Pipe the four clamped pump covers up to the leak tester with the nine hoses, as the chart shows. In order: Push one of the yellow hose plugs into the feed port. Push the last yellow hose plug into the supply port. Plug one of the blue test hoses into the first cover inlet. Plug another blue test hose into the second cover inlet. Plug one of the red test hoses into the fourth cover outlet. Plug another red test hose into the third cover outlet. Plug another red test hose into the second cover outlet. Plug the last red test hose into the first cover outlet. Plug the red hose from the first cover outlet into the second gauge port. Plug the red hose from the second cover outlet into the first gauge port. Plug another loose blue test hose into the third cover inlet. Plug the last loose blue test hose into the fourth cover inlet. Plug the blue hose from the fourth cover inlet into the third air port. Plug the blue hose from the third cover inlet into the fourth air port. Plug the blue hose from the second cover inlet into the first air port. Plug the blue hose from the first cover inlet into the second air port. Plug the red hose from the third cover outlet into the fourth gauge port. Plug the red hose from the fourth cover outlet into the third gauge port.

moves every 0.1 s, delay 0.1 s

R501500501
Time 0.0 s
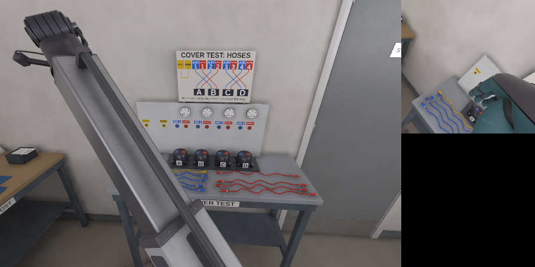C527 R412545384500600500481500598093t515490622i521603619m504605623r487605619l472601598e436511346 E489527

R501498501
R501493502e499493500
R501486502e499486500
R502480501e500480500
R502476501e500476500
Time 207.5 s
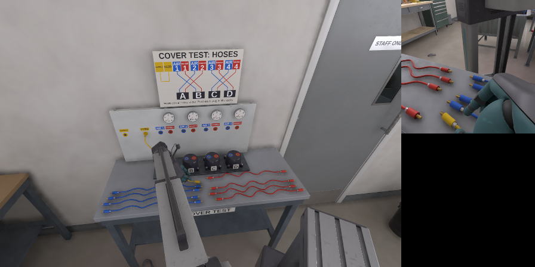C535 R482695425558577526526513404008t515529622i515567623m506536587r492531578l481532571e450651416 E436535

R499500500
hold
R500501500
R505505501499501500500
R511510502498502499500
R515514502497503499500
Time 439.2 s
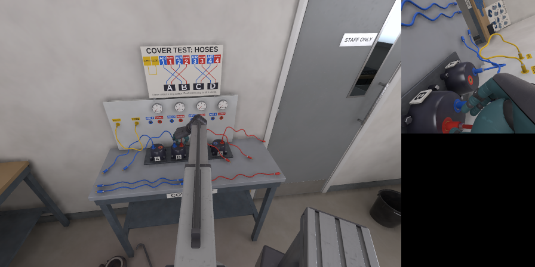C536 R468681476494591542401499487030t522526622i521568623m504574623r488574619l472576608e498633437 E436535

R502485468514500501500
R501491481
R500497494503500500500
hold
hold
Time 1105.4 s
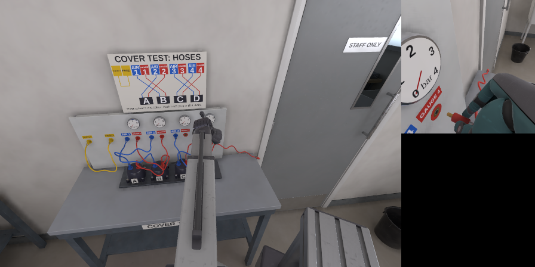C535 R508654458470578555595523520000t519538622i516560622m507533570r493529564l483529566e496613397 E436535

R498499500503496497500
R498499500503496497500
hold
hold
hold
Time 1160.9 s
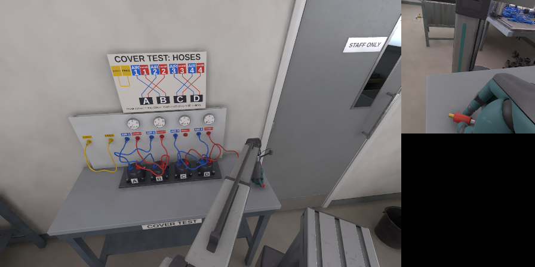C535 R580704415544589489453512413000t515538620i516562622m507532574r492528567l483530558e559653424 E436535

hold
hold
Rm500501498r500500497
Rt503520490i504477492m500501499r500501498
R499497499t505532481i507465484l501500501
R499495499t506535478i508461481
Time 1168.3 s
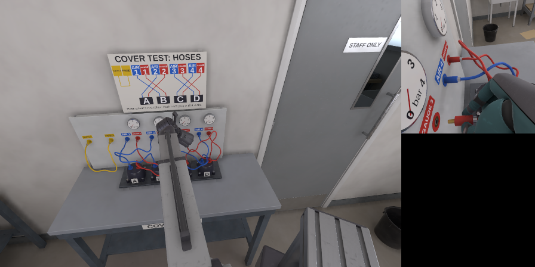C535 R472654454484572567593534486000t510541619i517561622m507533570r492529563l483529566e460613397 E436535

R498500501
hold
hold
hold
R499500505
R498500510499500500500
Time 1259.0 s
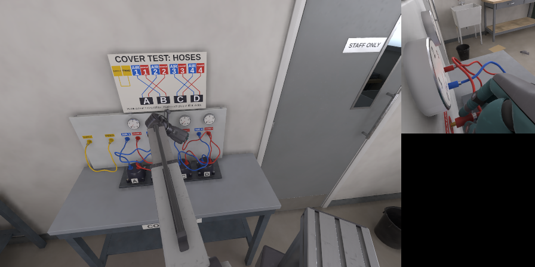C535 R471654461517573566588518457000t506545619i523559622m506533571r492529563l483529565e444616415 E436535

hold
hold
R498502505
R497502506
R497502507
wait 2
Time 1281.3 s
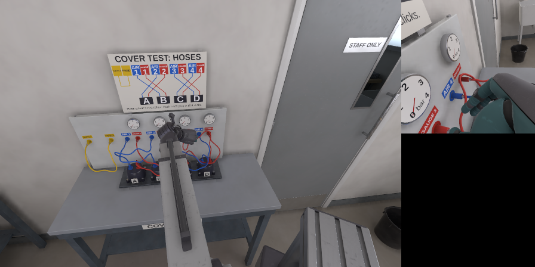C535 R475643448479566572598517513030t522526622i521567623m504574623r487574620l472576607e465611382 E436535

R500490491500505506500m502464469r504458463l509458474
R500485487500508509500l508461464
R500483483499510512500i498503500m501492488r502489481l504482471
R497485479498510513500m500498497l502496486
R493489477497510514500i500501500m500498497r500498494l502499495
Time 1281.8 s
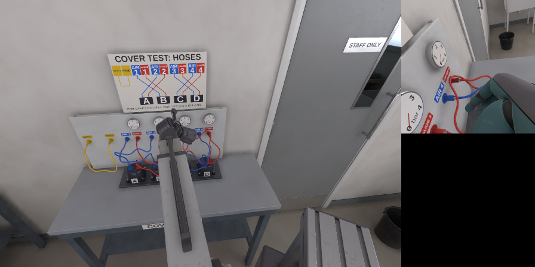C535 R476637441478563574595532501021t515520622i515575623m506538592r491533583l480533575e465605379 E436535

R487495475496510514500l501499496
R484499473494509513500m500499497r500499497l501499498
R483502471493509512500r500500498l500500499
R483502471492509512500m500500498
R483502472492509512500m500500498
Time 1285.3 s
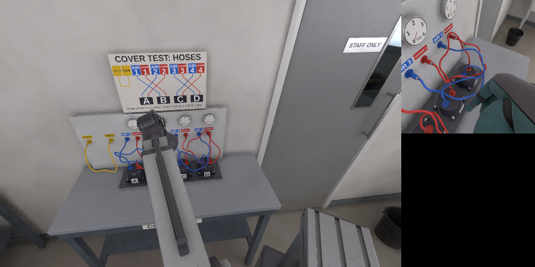C535 R451636414459585533591534524021t515520622i515575623m506537587r491531578l482532571e455593365 E436535

R489500501497483492500
R489499501497483491500
R489500500498483491500
R489500500498483492500
R489500500498483492500
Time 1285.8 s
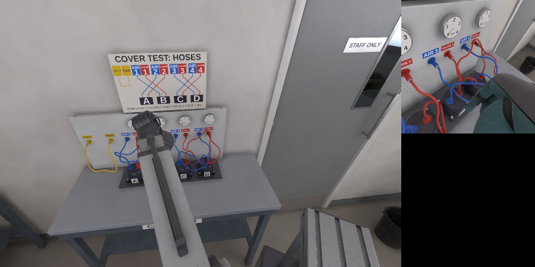C535 R446636413465592517583522551021t515520622i515575623m506537587r491531578l482532571e452592366 E436535

R489499500498483491500
R489500500498483491500
R488500500498483491500
R488500500498483491500
R489500500498483491500
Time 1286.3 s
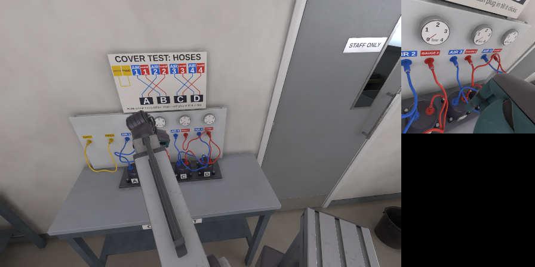C535 R441636413477597504566512574021t515520622i515575623m506537587r491531578l482532571e447592366 E436535

R489500499497483491500
R488500499497484491500
R488500500498484491500
R489500500498483491500
R489500499498483491500
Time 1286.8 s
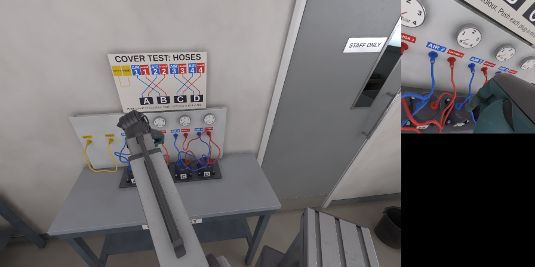C535 R441636415493600496545507589021t515520622i515575623m506537587r491531578l482532571e446592370 E436535

R488500499498483491500
R488500499498484491500
R489500499498484490500
R489501499498484490500
R488501499498483490500
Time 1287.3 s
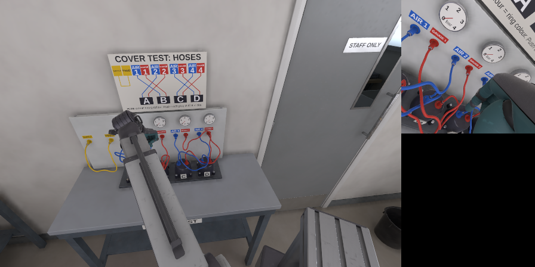C535 R435636414514599493514505599021t515520622i515575623m506537587r491531578l482532571e441592370 E436535

R488501499498483491500
R488501499498484491500
R489501498498484490500
R489501498498484490500
R489501498499484490500
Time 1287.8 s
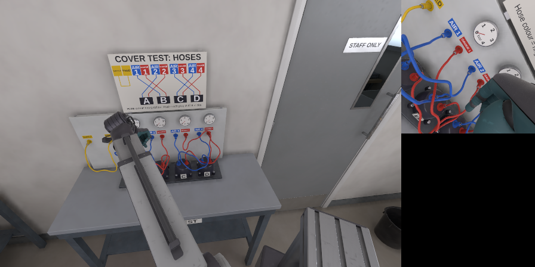C535 R431637414533594497485509598021t515520622i515575623m506537587r491531578l482532571e435592369 E436535

R489501499499484490500
R490500498498484489500
R489501498498484489500
R489501498499484490500
R489501498499484490500
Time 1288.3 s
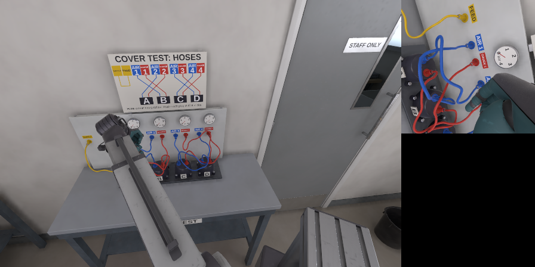C535 R426637413549587505461516591021t515520622i515575623m506537587r491531578l482532571e429593367 E436535

R490501498498484489500
R490501498498484489500
R490501498499484489500
R489501497499484489500
R489502497499485489500
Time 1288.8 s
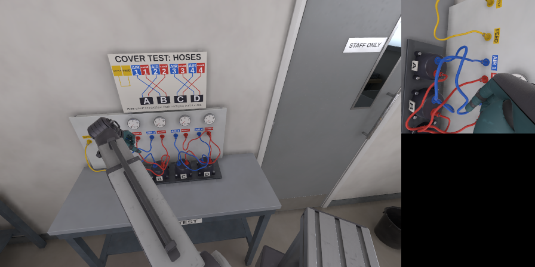C535 R421637412562575522439529574021t515520622i515575623m506537587r491531578l482532571e424595365 E436535

R490502498499485489500
R491501498499484489500
R491501498499484489500
R491501498499485489500
R490501497499485489500
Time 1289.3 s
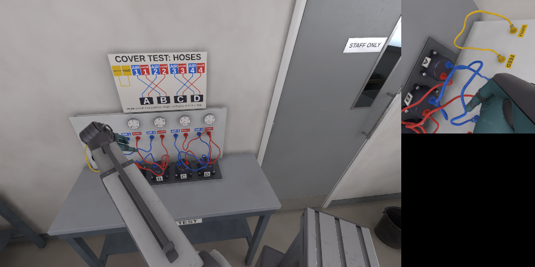C535 R417637411568562540428544554021t515520622i515575623m506537587r491531578l482532571e420597362 E436535

R490501497499485489500
R491502497499485488500
R491502498499485488500
R491502498499485488500
R491502498500485488500
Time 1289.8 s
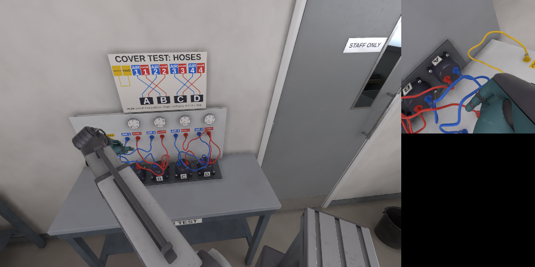C535 R412637410566549557427560532021t515520622i515575623m506537587r491531578l482532571e416599358 E436535

R492501498500485488500
R492501498500485488500
R491501498500485488500
R491501497499485488500
R492501498499485488500
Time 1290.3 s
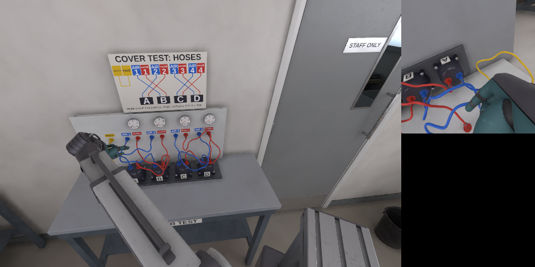C535 R407637410557535575436576513021t515520622i515575623m506537587r491531578l482532571e413601355 E436535

R492502498500485488500
R492502498500485488500
R491501498500485487500
R492501498500486487500
R492501499501486487500
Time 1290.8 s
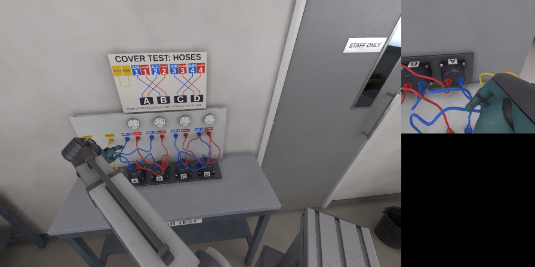C535 R403637409540524588454589497021t515520622i515575623m506537587r491531578l482532571e411603351 E436535

R492501499501485488500
R492501498500486488500
R495500499500492492500
hold
hold
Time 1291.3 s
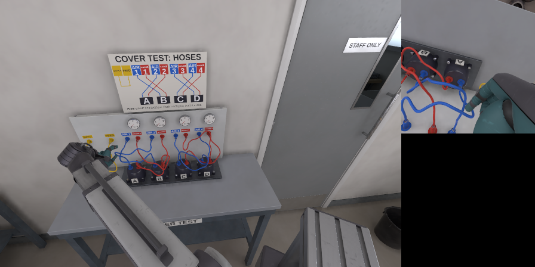C535 R398637408523517596475596490021t515520622i515575623m506537587r491531578l482532571e410605349 E436535

hold
hold
R497501500500494495500
R494501499500488490500
R492501498501485487500
R492501499501486486500
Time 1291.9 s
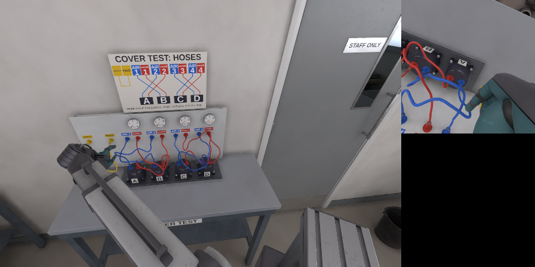C535 R397637408514515598485598488021t515520622i515575623m506537587r491531578l482532571e410606348 E436535

R492501499501486486500
R491500499501486487500
R492500499501486487500
R492500499501486487500
R492500500501487487500
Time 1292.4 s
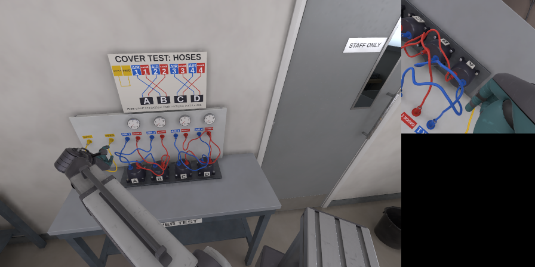C535 R392637407494512599510599489021t515520622i515575623m506537587r491531578l482532571e409608346 E436535

R493500500501488488500
R494501500501491491500
R496500500501493493500
hold
R499500500
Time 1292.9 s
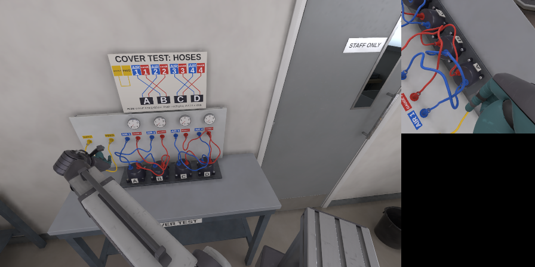C535 R388637406476513596531595495021t515520622i515575623m506537587r491531578l482532571e408609344 E436535

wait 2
Rt500498500i500502500
Rt500495500i500505500
Rt500491500i500509500
Rt500489500i500511500
Rt500488500i500511499
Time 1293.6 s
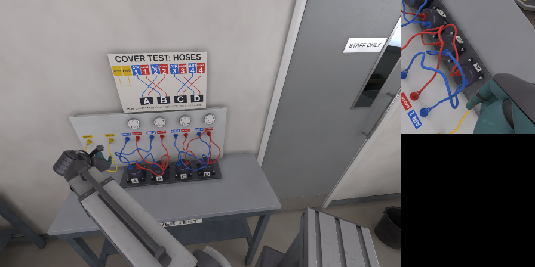C535 R388637406476513596531595495030t515514622i515581623m506537587r491531578l482532571e408609344 E436535

Rt500488499i500511498
Rt500489500i500511498
Rt500489500i500511498
Rt500489500i500510497
Rt500491500
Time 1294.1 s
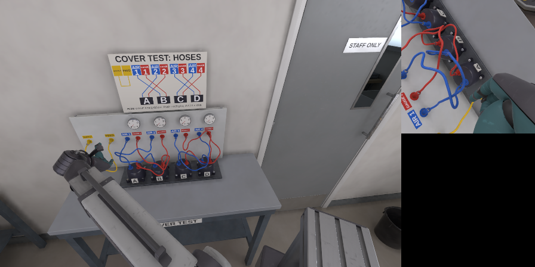C535 R388637406476513596531595495055t515497622i515598620m506537587r491531578l482532571e408609344 E436535

hold
hold
hold
hold
hold
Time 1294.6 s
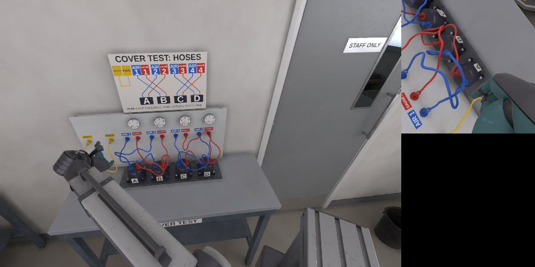C535 R388637406476513596531595495065t515490622i515603619m506537587r491531578l482532571e408609344 E436535

hold
hold
hold
hold
hold
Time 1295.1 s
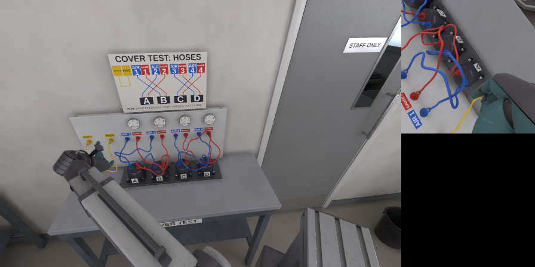C535 R388637406476513596531595495065t515490622i515603619m506537587r491531578l482532571e408609344 E436535

done
